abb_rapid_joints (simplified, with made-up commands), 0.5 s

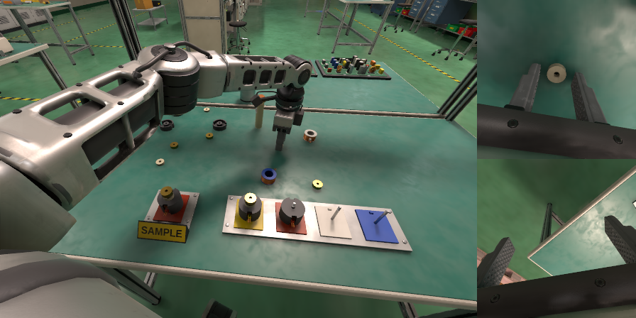R joints 41 107 -6 114 -61 116 -145, 250 -420 281, 0 1 -100, 20 98 1, 110. L joints 90 9 -104 46 100 -80 -50, 589 102 19, 0 0 -100, 100 7 0, 39. Torso joints 324. Base. Head 24 45. Camera 115 33 400, 65 29 -70, 41 -91 0
T_ROB_R: MoveAbsJ [41.0,107.2,-6.1,114.0,-60.6,115.6,-144.9], v10, fine, tool0;
T_ROB_R: g_MoveTo 110.0;
T_ROB_L: MoveAbsJ [90.3,9.5,-104.4,46.1,100.3,-80.0,-50.3], v10, fine, tool0;
T_ROB_L: g_MoveTo 38.9;
Set_torso [324.3];
Set_base [0.0,0.0,0.0];
Set_head [23.9,44.6];

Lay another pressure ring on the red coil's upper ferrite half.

T_ROB_L: MoveAbsJ [89.9,9.4,-104.3,46.0,100.1,-79.8,-50.3], v10, fine, tool0;
T_ROB_L: g_MoveTo 18.9;
Set_head [23.8,44.6];
